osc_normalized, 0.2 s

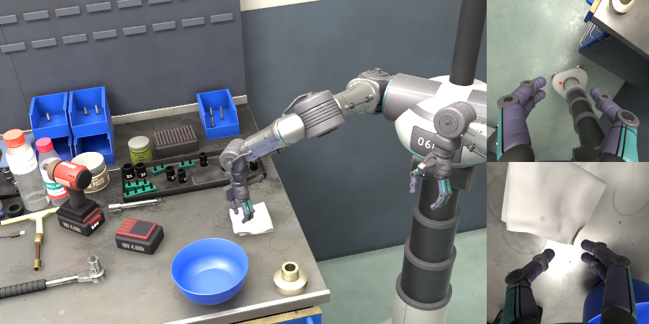R 324 -382 59, 3 2 -100, 32 95 3, 27, tips 0 -19 96, 8 19 97, -8 18 97. L 260 30 232, 22 -13 -97, -35 -94 5, 45, tips 0 29 96, 8 -27 97, -8 -28 97. Camera 1176 256 985, -66 -48 -58, -55 83 -7

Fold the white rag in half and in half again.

[-0.025, -0.005, 0.049, -0.024, 0.032, -0.030, 0.27, 0.000, 0.000, 0.000, 0.000, 0.000, 0.000, 0.000, 0.000, 0.000, 0.000, 0.000, 0.000, 0.000, 0.000, 0.000, -0.09, 0.000, 0.000, 0.000, 0.000, 0.000, 0.000, 0.000, 0.000, 0.000]
